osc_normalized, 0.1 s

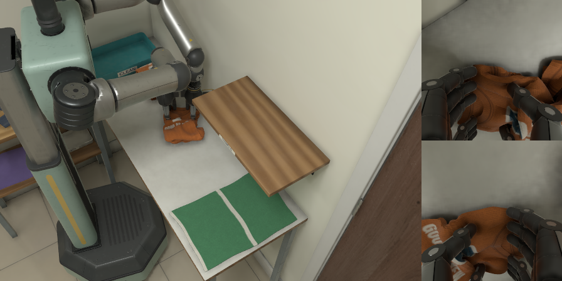R 387 148 783, 8 -2 -100, 28 96 0, 44, tips 0 -31 145, 23 30 147, 0 30 147, -23 30 147. L 488 120 784, -6 1 -100, -27 -96 0, 44, tips 0 32 145, 23 -30 147, 0 -30 147, -23 -30 146. Base. Camera 193 -1079 2130, 19 59 -78, 96 -29 1

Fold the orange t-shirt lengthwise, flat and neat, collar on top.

[-0.003, -0.017, -0.004, 0.000, 0.000, 0.000, 0.39, 0.000, 0.025, -0.001, 0.000, -0.019, 0.000, 0.000, -0.021, 0.004, 0.000, -0.022, 0.004, -0.004, -0.013, -0.006, 0.000, 0.000, 0.000, 0.40, 0.000, -0.023, -0.001, 0.000, 0.020, 0.000, 0.000, 0.022, 0.000, 0.000, 0.028, -0.003, 0.000, 0.000, 0.000]
